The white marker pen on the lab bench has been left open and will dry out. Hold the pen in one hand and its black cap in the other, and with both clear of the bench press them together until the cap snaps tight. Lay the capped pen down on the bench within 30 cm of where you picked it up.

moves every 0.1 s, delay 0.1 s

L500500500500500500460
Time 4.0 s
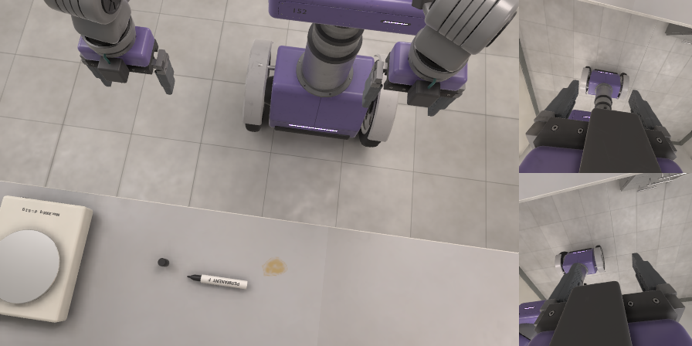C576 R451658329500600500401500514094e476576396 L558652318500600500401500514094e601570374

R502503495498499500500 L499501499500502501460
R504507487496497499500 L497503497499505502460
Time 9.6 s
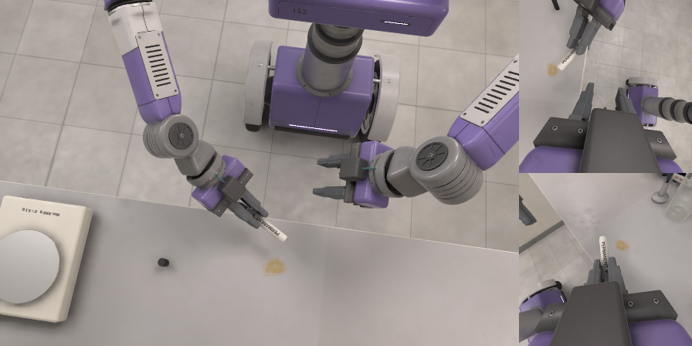C576 R504691279562565456442500418015e455623372 L528676292443580517520493598042e607608338

R525490532500486500500 L492506495497511505500
R517493521500490499500 L496504496498507503500
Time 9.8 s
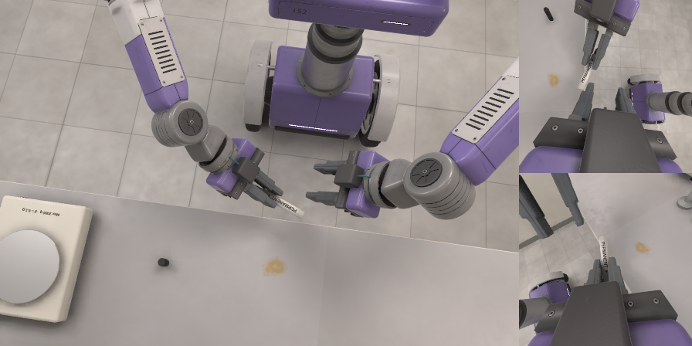C576 R511689288567565464453500412015e454619375 L526677291442578522532497595042e604613336

R508497510 L498502498499504502500
R502500503
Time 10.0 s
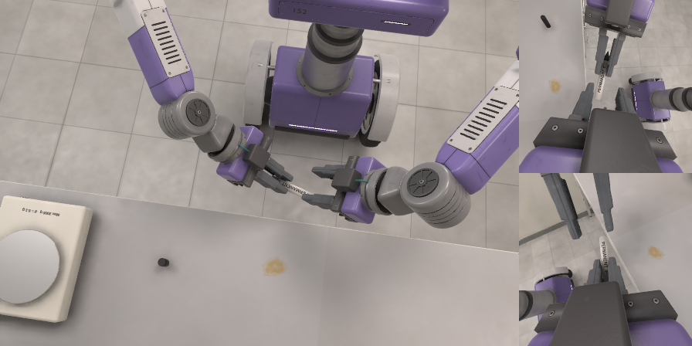C576 R515687293570564470460500408015e453618376 L525678290441577524538500593042e603616335

L500500500
hold
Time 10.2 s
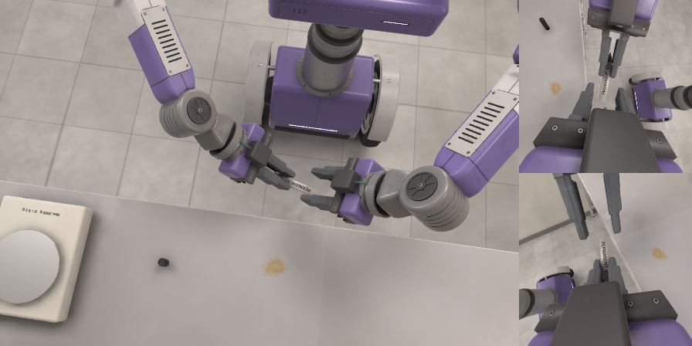C576 R516687294571564470461500408015e453618376 L525679290440576525539500592042e602617334

L500501500
L497505501500500499500
L495511502500501499500
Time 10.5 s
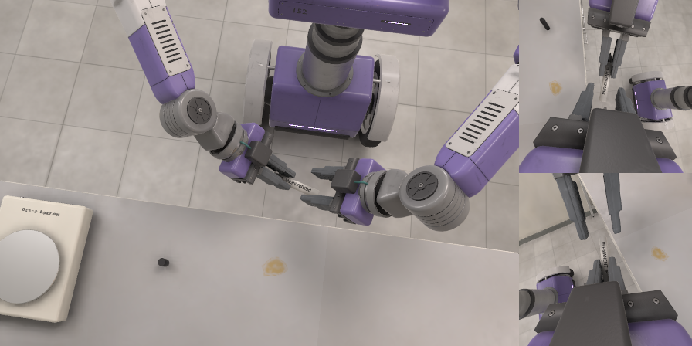C576 R516687294571564470461500408015e453618376 L525679290440576525539500592042e603617334

L494515503500502499500
L494517503
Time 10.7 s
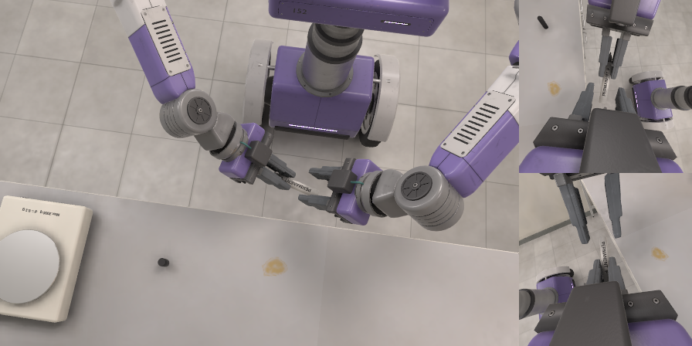C576 R516687294571564470461500408015e453618376 L524681290441577525539500592042e601618334

L496514502
L499510500
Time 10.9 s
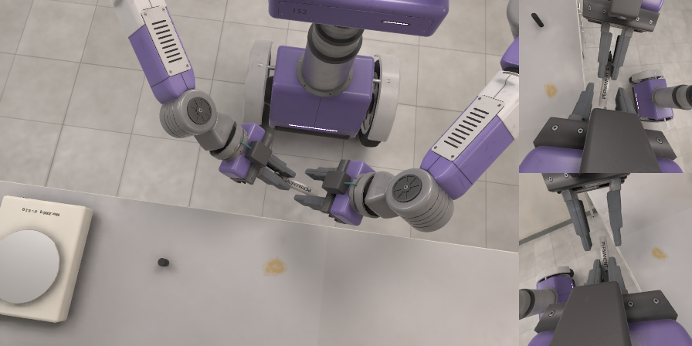C576 R516687294571564470461500408015e453618376 L522685291442577526541500591042e600620333

hold
L501501500
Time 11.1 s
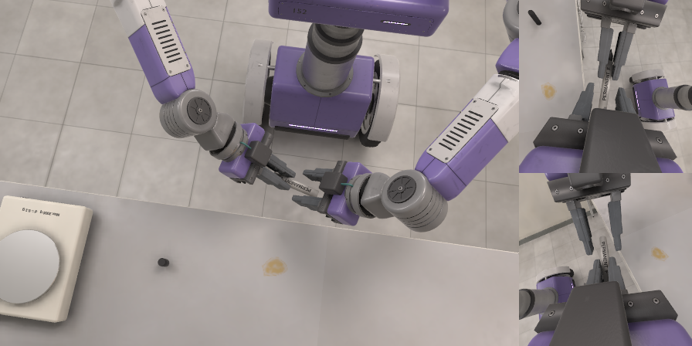C576 R516687294571564470461500408015e453618376 L522687291442577526541500591042e600621333

L501500500500500500460
L500500500500500500460
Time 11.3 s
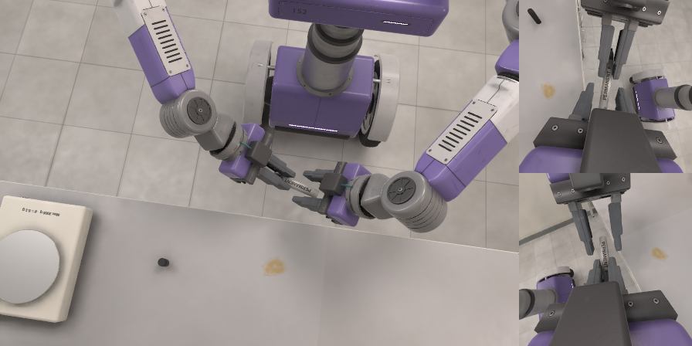C576 R516687294571564470461500408015e453618376 L522687291442577526540500591042e600622333

L500500500500500500460
hold
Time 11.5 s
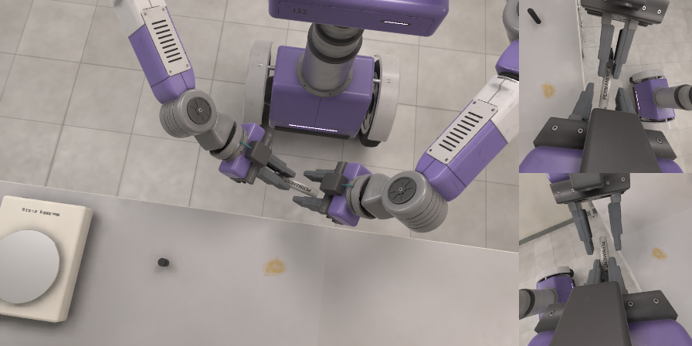C576 R516687294571564470461500408015e453618376 L522687291442577526540500591042e600622333

L500499500500500500469
hold
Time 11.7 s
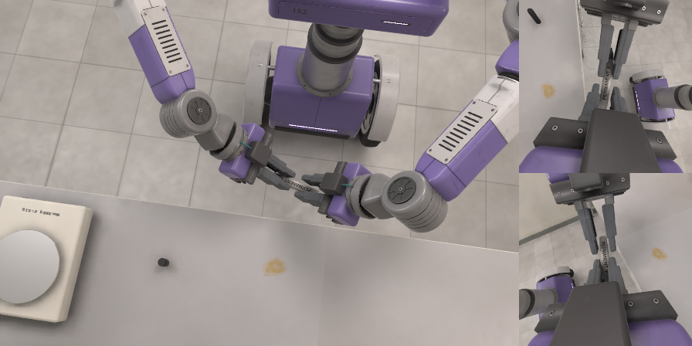C576 R516687294571564470461500408015e453618376 L522687291442577526540500591016e600622333

hold
R500500500 L500500500
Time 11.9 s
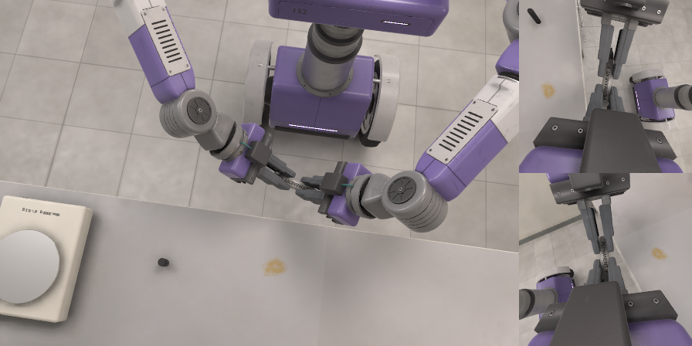C576 R516687294571564470461500408015e453618376 L522687291442577526540500591015e600622333

hold
L500500500
hold
hold
hold
R500500500500500500527
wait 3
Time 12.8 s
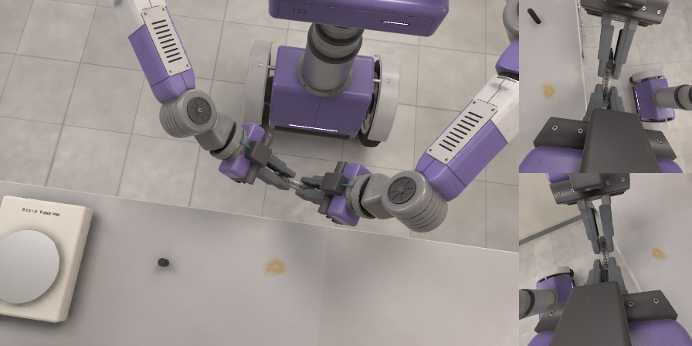C576 R516687294571564470461500408015e453618376 L522687291442577526540500591015e600622333

hold
hold
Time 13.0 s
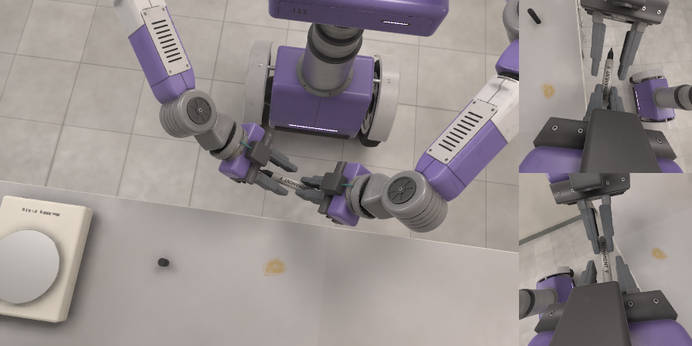C576 R516687294571564470461500408042e453618376 L522687291442577526540500591015e600622333

R499497501
R497493502
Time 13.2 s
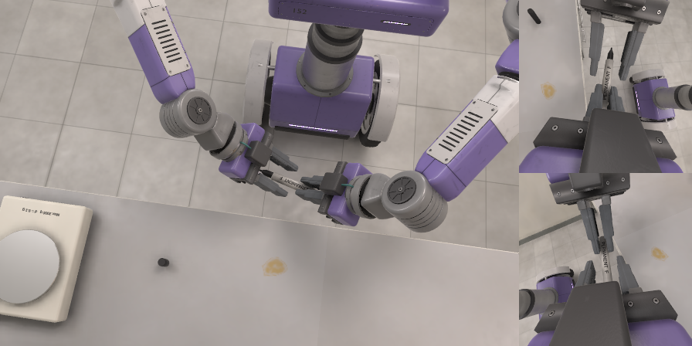C576 R516687294571564470461500408042e453618376 L522687291442577526540500591015e600622333

R491489501500501500500
R483485499500503500500
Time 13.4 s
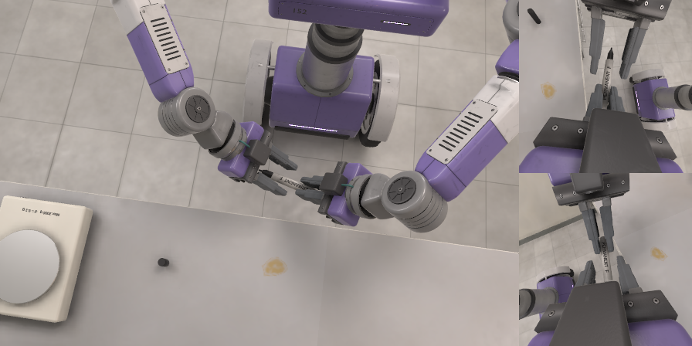C576 R515685294571564470461500408042e453617377 L522687291442577526540500591015e600622333

R475487493500507500500
R467494486500512500500
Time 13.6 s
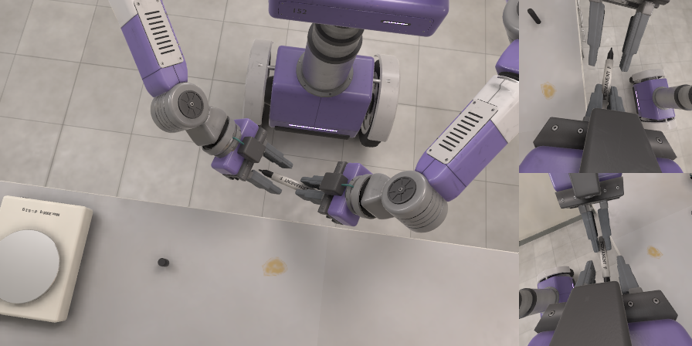C576 R511682294570564469459500409042e452615379 L522687291442577526540500591015e600622333

R462501481500515500500
R460507479500516500500
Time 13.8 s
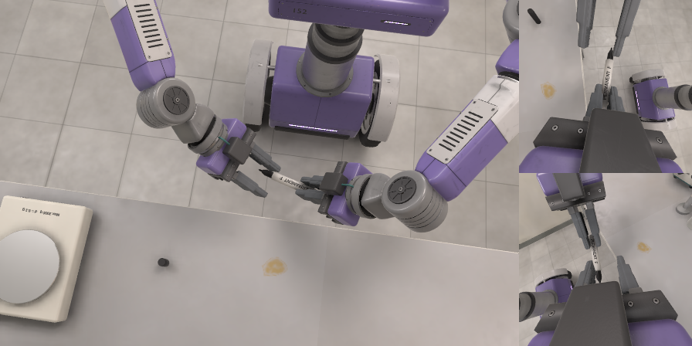C576 R504681291567564463451500413042e451614381 L522687291442577526540500591015e600622333

R460512479500517500500
R459514479500517500500
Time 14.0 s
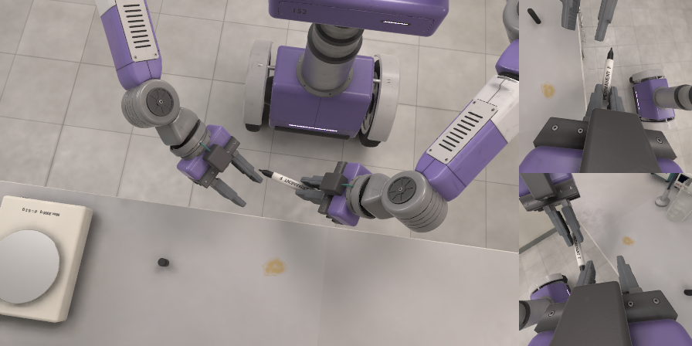C576 R496682286562564455441500419042e450615381 L522687291442577526540500591015e600622333

R459514478500517500500
R459515478500517500500
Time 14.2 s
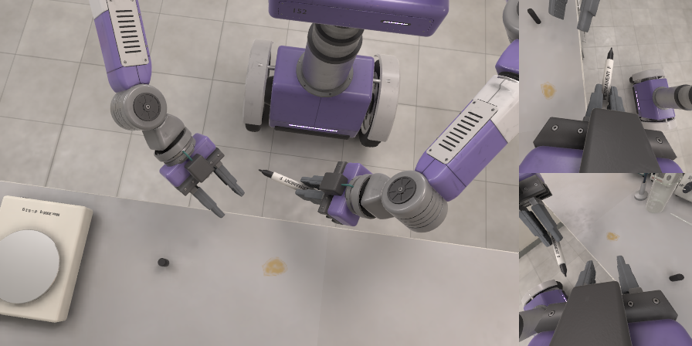C576 R487685281556564447431500428042e450617381 L522687291442577526540500591015e600622333

R459514479500517501500
R458515480500517501500
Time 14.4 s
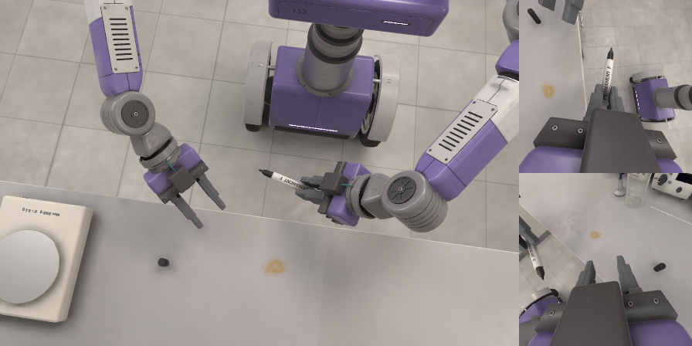C576 R478688276548564440422500437042e450620380 L522687291442577526540500591015e600622333

R459514480500517500500
R460514480500517500500
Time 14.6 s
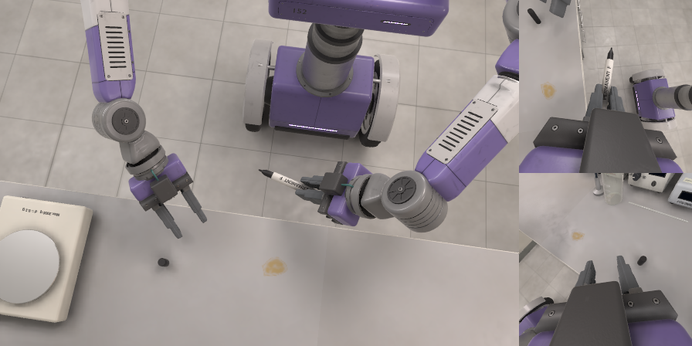C576 R468691272540564435415500448042e450623378 L522687291442577526540500591015e600622333

R466512483500514500500
R476509488500510500500
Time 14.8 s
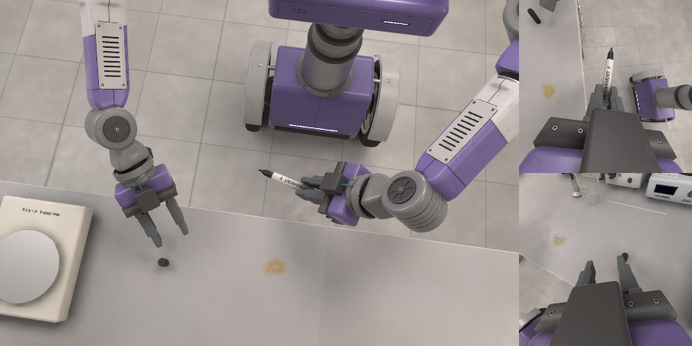C576 R459694267532564430409500459042e451626376 L522687291442577526540500591015e600622333

R486505494500506501500
R495501497
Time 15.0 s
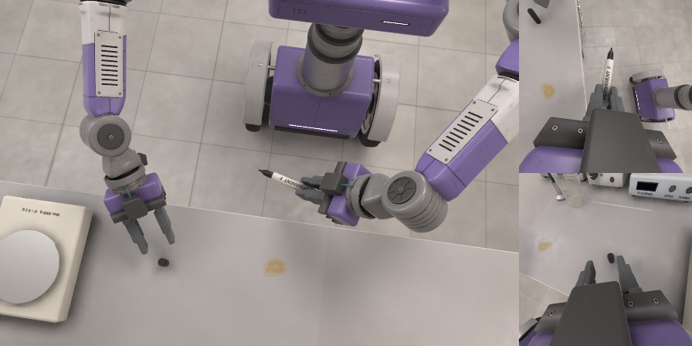C576 R454697264526564428406501466042e452628374 L522687291442577526540500591015e600622333

R499500500500501500500
hold
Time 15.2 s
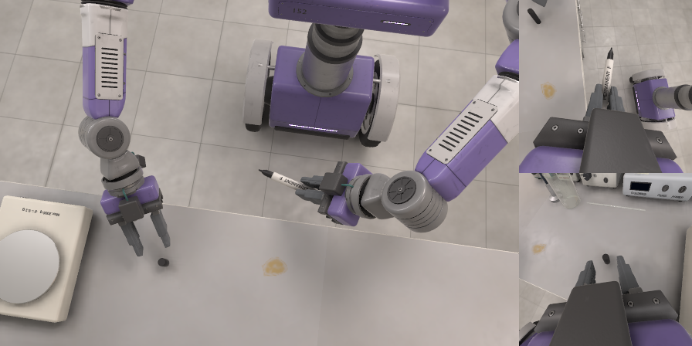C576 R452697263524564427405500468042e452628373 L522687291442577526540500591015e600622333

hold
R502507494
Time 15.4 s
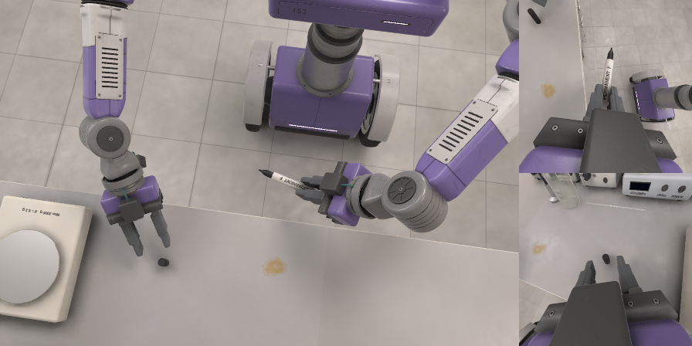C576 R452697264524564427405500469042e452628373 L522687291442577526540500591015e600622333

R504515488
R506521484
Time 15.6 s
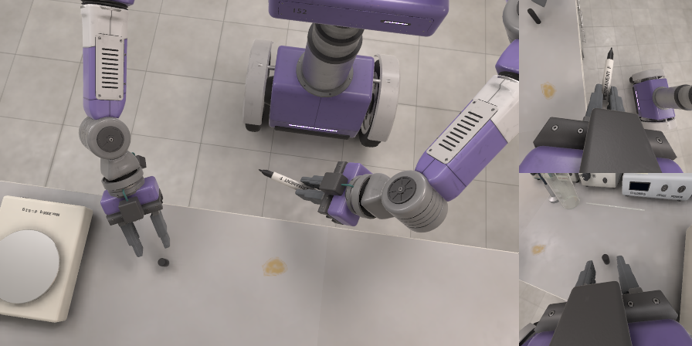C576 R453698263524564427405500469042e453630372 L522687291442577526540500591015e600622333

R506520484
R505515488
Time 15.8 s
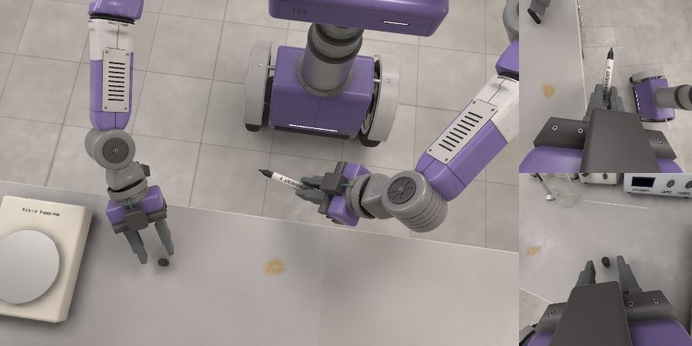C576 R454703259524565428405500469042e455635369 L522687291442577526540500591015e600622333

R503509492
R501504496
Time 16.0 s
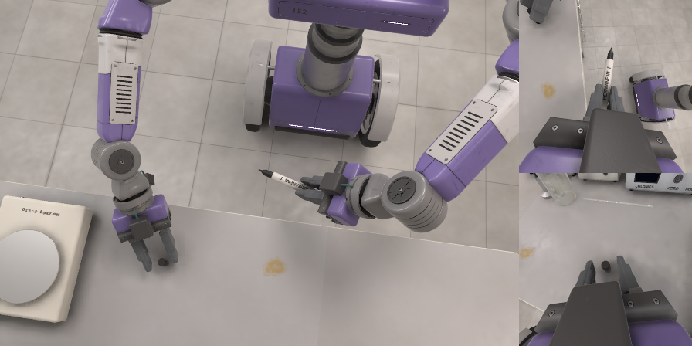C576 R455706256524565428405500469042e457639366 L522687291442577526540500591015e600622333

hold
R500500500
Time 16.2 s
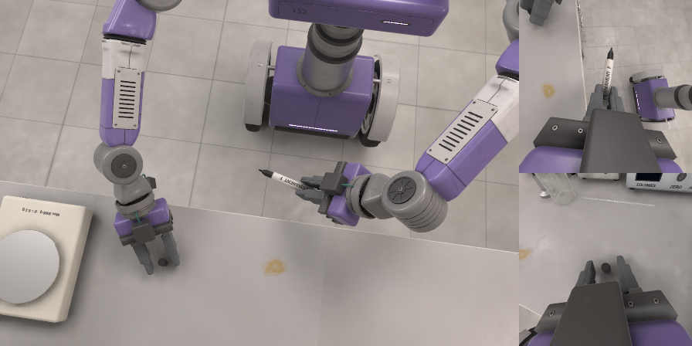C576 R456707255524565428405500469042e458640365 L522687291442577526540500591015e600622333

R500500500500500500460
R500500500500500500460
R500500500500500500460
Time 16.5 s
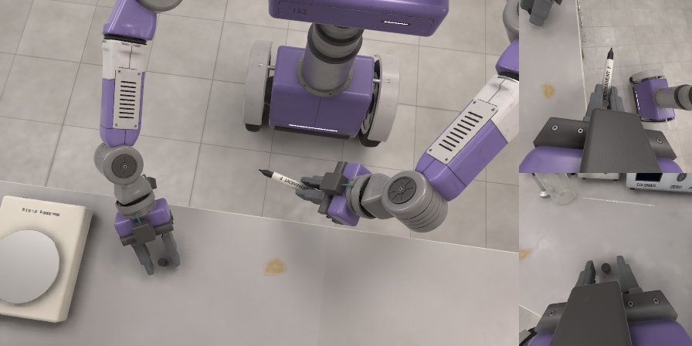C576 R456707255524564427405500469042e458640365 L522687291442577526540500591015e600622333

R500500500500500500466
hold
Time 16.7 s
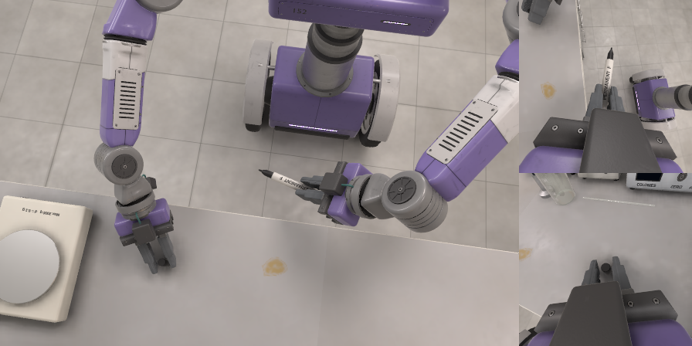C576 R456707255524565428405500469019e458640365 L522687291442577526540500591015e600622333

hold
hold
